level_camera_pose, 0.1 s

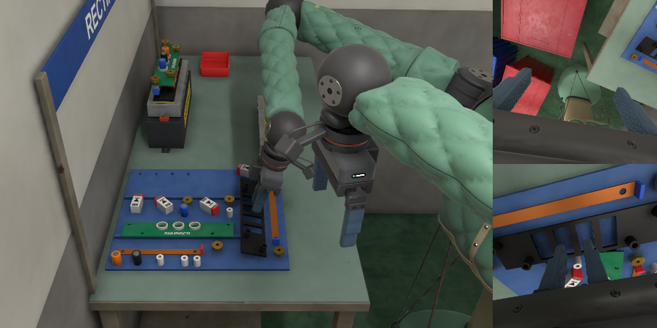R 40 818 919, -26 96 -1, 2 0 -100, 23. L 134 508 559, 0 100 0, -21 0 98, 110. Base. Camera 876, 1 61 79, 100 -2 0
R510704480474596499502500400023 L534627390500600500479500598110 B500500500

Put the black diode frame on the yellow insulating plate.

R509709480475597499501500400023
